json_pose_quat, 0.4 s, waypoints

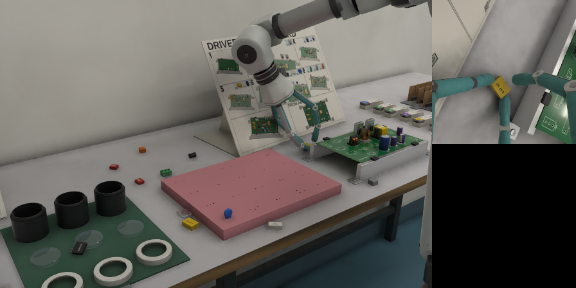R 381 -620 14, -41 -33 -85, -87 41 26, 27, tips 0 -21 199, 17 9 199, -17 11 199. Base. Camera 47 425 457, 46 -80 -38, -87 -50 0
{"arm": {"position": [0.381, -0.620, 0.014], "rotation": [0.272, 0.544, -0.793, 0.020], "gripper": 0.027, "thumb": [0.000, -0.021, 0.199], "index": [0.017, 0.009, 0.199], "middle": [-0.017, 0.011, 0.199]}, "base": [0.000, 0.000, 0.000]}

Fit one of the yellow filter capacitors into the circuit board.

{"arm": {"position": [0.382, -0.620, 0.022], "gripper": 0.025, "thumb": [0.000, -0.020, 0.199], "index": [0.017, 0.010, 0.198], "middle": [-0.016, 0.009, 0.199]}}
